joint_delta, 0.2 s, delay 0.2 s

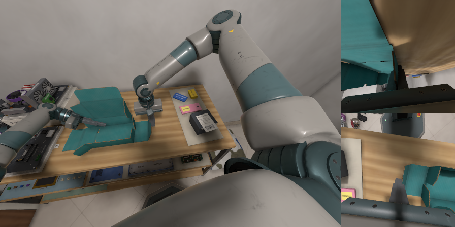R joints 104 23 -120 116 -88 64 -76, 502 -89 70, -1 -3 -100, 25 97 -4, 0. L joints 63 36 -73 55 129 -84 86, 657 185 23, -26 -80 -54, 96 -26 -8, 3. Torso joints 686. Base. Head -24 50. Camera 124 -31 607, 58 -26 -77, -40 -92 0

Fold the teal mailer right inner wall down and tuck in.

R514488504535437489575501 L490496503490506500491498 B500500500
